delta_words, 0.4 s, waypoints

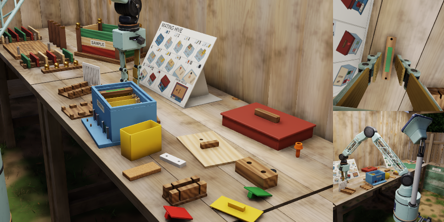R -158 604 1867, 0 100 0, -78 0 -62, 38. Base. Camera 634, 0 37 93, 100 0 0

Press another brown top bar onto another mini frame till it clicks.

R up 1 tipaway 0 close 25 B500500500
